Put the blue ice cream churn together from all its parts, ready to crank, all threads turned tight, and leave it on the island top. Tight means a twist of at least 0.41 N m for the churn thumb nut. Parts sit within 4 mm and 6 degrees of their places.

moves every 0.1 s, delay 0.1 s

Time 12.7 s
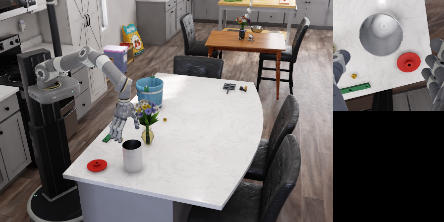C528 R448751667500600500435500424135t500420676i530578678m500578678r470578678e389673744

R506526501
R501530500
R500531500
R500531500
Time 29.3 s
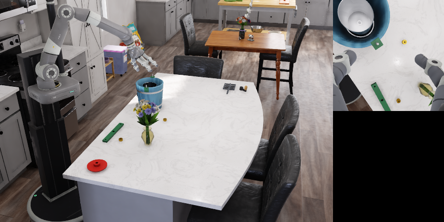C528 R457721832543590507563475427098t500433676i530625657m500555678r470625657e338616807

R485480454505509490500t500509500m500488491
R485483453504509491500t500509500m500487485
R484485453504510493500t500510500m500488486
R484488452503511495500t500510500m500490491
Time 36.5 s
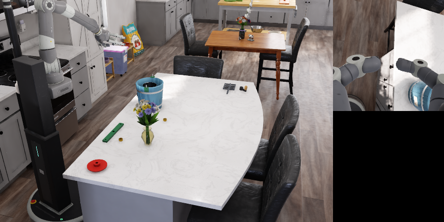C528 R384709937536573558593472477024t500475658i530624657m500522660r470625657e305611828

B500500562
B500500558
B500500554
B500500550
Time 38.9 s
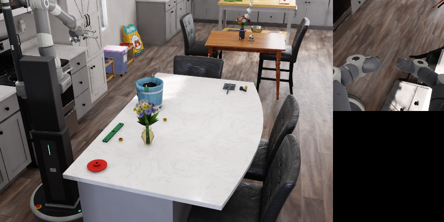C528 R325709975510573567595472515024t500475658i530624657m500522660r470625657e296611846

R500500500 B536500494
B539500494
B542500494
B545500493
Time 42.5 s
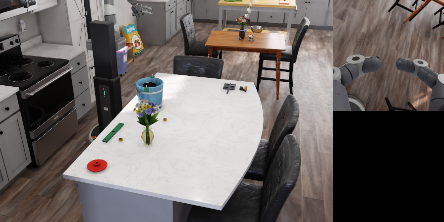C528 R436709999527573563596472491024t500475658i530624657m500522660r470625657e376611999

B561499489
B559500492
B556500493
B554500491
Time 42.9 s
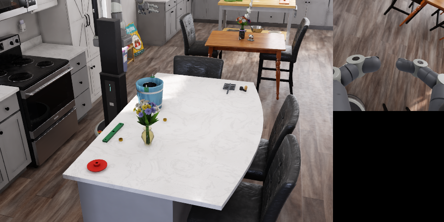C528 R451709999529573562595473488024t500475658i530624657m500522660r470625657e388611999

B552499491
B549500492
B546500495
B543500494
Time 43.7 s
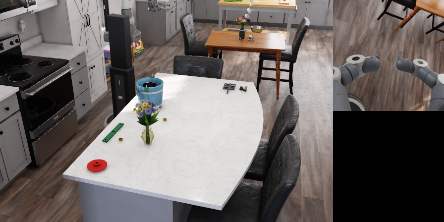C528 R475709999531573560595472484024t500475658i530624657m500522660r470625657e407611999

B527500495
B524500496
B521500497
B517500497
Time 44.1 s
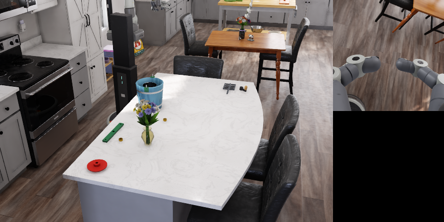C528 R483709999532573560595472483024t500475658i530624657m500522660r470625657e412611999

B513500498
B510500498
B507500499
hold
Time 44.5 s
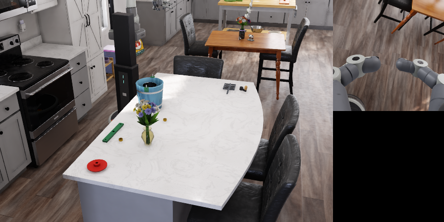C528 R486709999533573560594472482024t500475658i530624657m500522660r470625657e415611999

B503500499
B506500495
B511500491
B516500487
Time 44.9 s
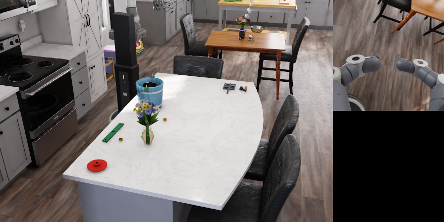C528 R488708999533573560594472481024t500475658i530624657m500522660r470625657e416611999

B522499483
B527499478
B532499476
B536499472
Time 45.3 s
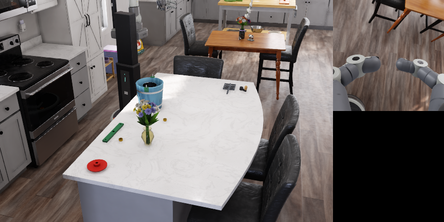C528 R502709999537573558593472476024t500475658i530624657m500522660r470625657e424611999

R501500500 B541499468
R501500499500501500500 B545498464
B549498461
B553498459
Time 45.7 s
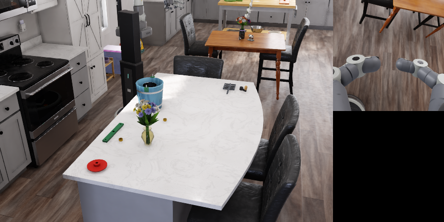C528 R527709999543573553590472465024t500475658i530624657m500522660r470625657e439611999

R501500501 B557498457
B560497452
B563497450
B566497449
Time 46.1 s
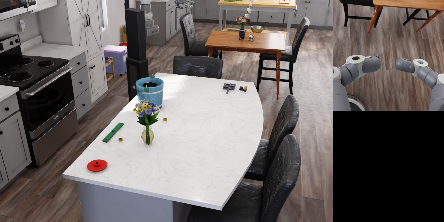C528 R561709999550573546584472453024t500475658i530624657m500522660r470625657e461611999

B568496447
B569496444
B570496445
B572496445
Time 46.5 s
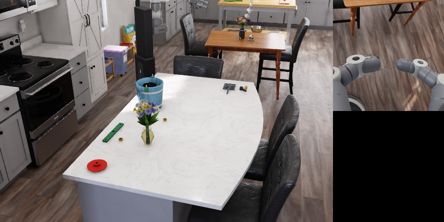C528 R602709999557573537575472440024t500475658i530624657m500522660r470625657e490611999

R500500499 B574496443
B574496443
B573495442
B572495443
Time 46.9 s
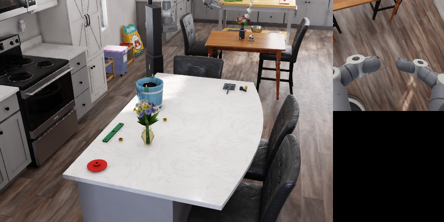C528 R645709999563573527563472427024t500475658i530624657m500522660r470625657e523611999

B572496445
B571496446
B570496445
B568496447
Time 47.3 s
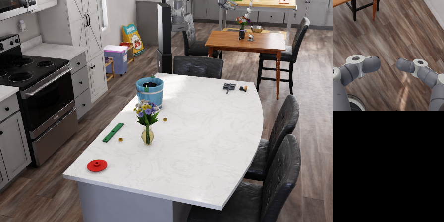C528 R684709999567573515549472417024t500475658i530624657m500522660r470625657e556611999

B565496450
B562496452
B559497456
B556497459
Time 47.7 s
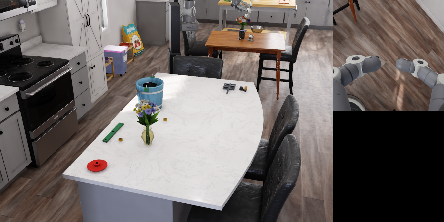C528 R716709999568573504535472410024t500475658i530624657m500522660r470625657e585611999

B553498461
B549498465
B545498468
B540498471
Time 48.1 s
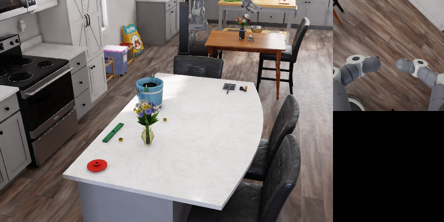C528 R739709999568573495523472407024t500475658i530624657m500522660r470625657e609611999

B536499475
B531499480
R499500501 B526499483
R499500501 B521500487
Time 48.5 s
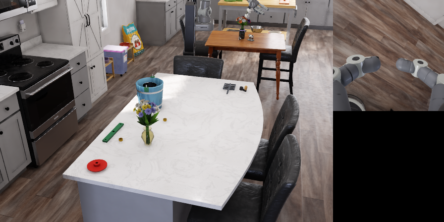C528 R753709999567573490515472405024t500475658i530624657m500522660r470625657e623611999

R499499501 B516500491
B511500493
B506500495
B503500497
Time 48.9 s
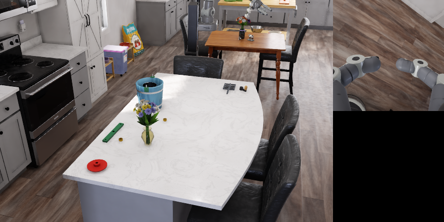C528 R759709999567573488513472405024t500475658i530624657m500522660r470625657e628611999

B504500494
B509500490
B515500487
B521500485
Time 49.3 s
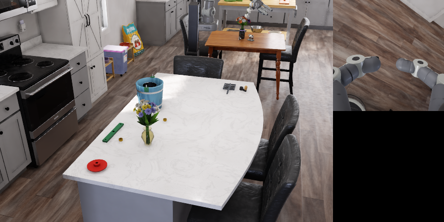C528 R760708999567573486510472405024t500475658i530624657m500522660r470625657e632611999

B525500483
B530499480
B535499476
B540499472
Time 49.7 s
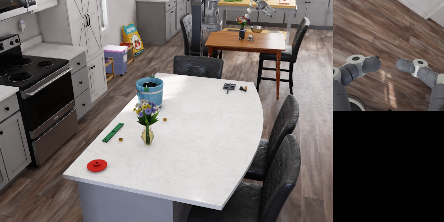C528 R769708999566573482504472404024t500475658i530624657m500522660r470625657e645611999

B544499469
R500500499 B547499465
B551498461
B555498457
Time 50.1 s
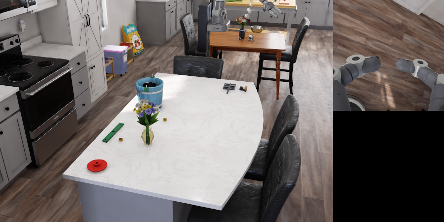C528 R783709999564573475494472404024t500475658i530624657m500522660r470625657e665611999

R501501498 B559498456
B562497453
B564497450
B566497449
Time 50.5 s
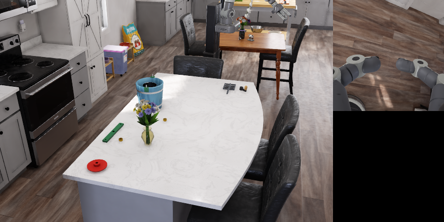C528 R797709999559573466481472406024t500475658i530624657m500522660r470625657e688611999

B568497448
B570496446
B572496445
B573496445
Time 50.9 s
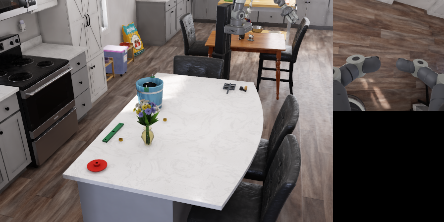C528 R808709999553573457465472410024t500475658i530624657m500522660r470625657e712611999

B573496444
B573496444
B573496445
B572496445
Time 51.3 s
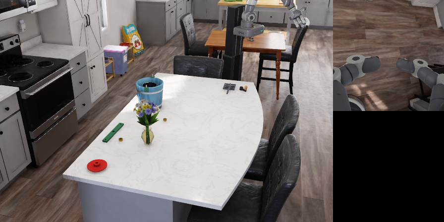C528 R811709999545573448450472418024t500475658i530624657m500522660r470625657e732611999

B572496446
B570496448
B569496449
B567496450
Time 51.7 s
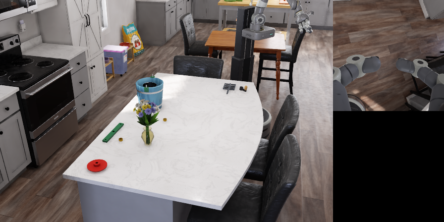C528 R807709996535573441437472428024t500475658i530624657m500522660r470625657e747611999

B564497453
B561497456
B559497457
B556498460
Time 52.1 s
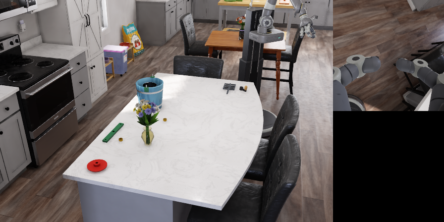C528 R797709960526573437426472438024t500475658i530624657m500522660r470625657e756611999

B552498464
B548498465
B544498468
B540499473
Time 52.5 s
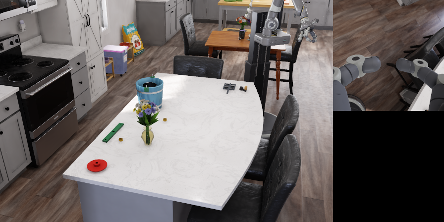C528 R786709932518573434419472448024t500475658i530624657m500522660r470625657e759611999

R500500501 B535499477
B531499479
R500499501 B526500483
R501499501 B521500488
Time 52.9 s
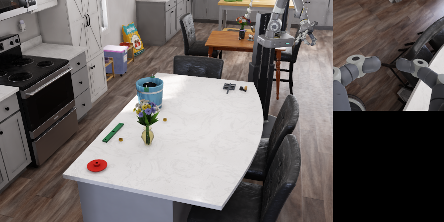C528 R776709914512573433415472454024t500475658i530624657m500522660r470625657e760611999

B515500489
B510500491
B505500495
hold
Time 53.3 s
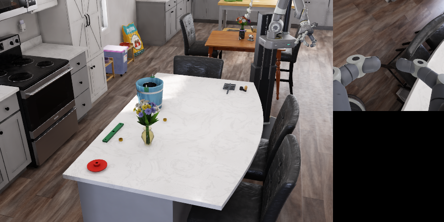C528 R774709907511573433414472457024t500475658i530624657m500522660r470625657e761611999

hold
R491505502501501500500 B500500500
R480511502503503500500
R469517502504505500500
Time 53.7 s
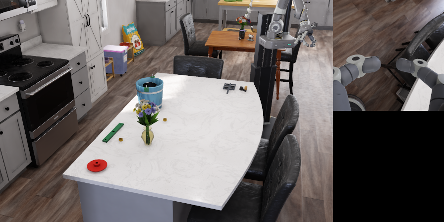C528 R771710908510574433414473457024t500475658i530624657m500522660r470625657e761611999

R463520504505506500500
R458523505506507500500
R456524505506508500500
R455525504506508501500
